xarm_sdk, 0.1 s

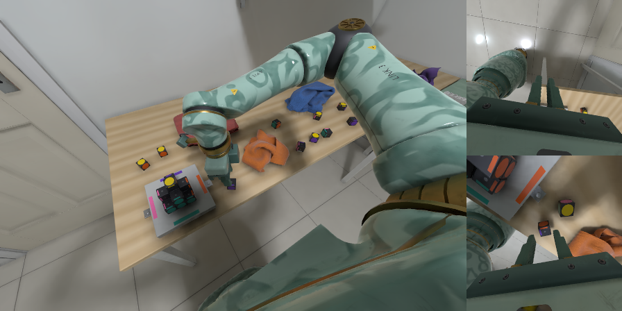R 407 -137 67, -9 -15 -98, 84 -54 0, 36. L 373 311 182, -1 0 -100, 100 -8 -1, 12. Base. Head -30 52. Camera 203 -37 450, 53 -31 -79, -50 -87 0
right.set_servo_cartesian([406.8, -137.5, 66.7, 180.0, 10.0, 57.5])
right.set_gripper_position(278)
left.set_servo_cartesian([372.9, 311.3, 182.5, -179.5, -0.1, 85.4])
left.set_gripper_position(92)
base.move(0.0, 0.0, 0.0)
head.move(-29.9, 52.1)

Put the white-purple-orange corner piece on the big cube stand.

right.set_servo_cartesian([407.7, -137.6, 50.3, 180.0, 10.0, 57.5])
left.set_servo_cartesian([373.0, 311.5, 182.3, -179.5, -0.1, 85.4])
base.move(-0.1, 0.0, 0.0)
